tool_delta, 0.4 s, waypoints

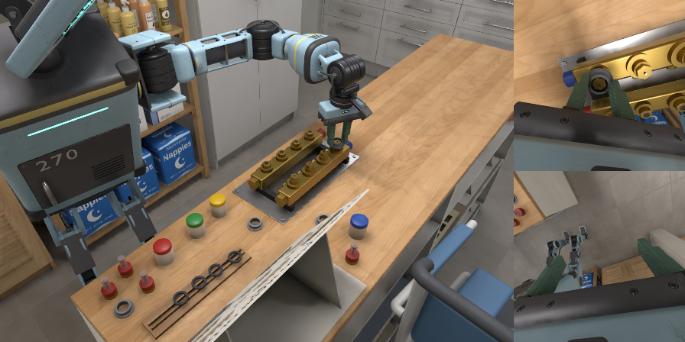R -647 419 370, 0 100 0, -80 0 -59, 110. L 205 666 901, 0 100 0, -95 0 -30, 32. Base. Camera 763, -2 65 76, 100 3 0

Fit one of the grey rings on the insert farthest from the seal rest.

L500500512500500500468 B500500500
